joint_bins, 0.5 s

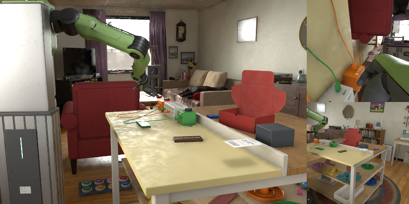R joints -29 69 98 -32 14, 419 -573 140, 21 -74 -64, 93 36 -11, 31, tips 15 15 124, 15 79 126, 6 44 75, -10 40 66. Torso joints 802. Base. Camera -1291 -524 387, 99 -2 -17, -2 -100 -1

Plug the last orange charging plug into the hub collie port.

134 131 152 101 127 84 128 128 128 128 128 128 128 128 128 128 128 128 128 128 128 128
